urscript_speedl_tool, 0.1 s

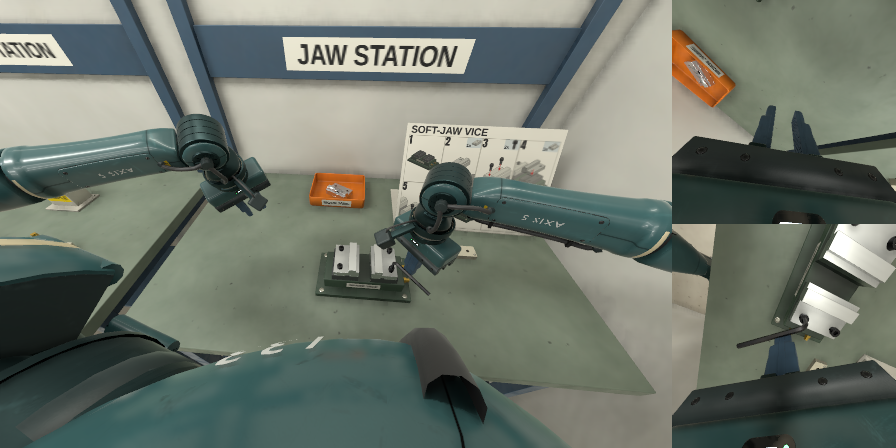R 154 403 258, 0 100 1, -53 -1 85, 0. L -189 346 390, 2 93 38, -83 22 -51, 24. Base. Head 20 46. Camera 520, 0 72 69, 100 0 0

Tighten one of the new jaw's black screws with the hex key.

speedl(in_tool([0.160, 0.097, 0.008, -0.03, 0.00, 0.42]), a=5) # right
rq_move(255) # right
speedl(in_tool([0.000, 0.000, 0.000, 0.00, 0.00, 0.00]), a=5) # left
rq_move(199) # left
set_base([0.000, 0.000, 0.00])
set_head([0.00, 0.00])
